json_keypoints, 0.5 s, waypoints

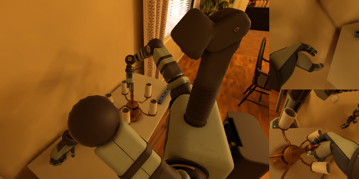R 396 -425 1051, 0 0 -100, -21 98 0, 23, tips 13 21 105, 20 56 106, 6 56 106, -9 34 55. L 503 139 1091, 0 1 -100, -71 -70 -1, 38, tips 13 -14 104, 20 -64 105, 5 -65 105, -8 -34 55. Base. Camera 150 337 1642, 23 -77 -60, -96 -27 -2
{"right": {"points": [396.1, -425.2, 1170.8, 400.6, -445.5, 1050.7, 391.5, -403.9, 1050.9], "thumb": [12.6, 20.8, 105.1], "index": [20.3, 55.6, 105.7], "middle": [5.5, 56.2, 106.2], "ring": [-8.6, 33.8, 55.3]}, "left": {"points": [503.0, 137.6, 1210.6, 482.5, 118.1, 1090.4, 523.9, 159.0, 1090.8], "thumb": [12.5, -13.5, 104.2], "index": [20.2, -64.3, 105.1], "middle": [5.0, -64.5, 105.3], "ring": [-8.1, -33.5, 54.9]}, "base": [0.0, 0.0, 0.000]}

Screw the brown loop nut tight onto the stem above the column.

{"right": {"points": [396.6, -424.6, 1170.2, 390.9, -436.0, 1050.3, 400.7, -412.9, 1050.2], "thumb": [14.3, 37.6, 99.4], "index": [19.0, 47.9, 103.3], "middle": [4.4, 47.7, 102.4], "ring": [-8.7, 33.8, 52.3]}, "left": {"points": [502.8, 137.4, 1210.7, 482.3, 117.9, 1090.5, 523.7, 158.8, 1090.9], "thumb": [12.4, -13.6, 104.2], "middle": [5.0, -64.4, 105.3], "ring": [-8.1, -33.5, 55.0]}}
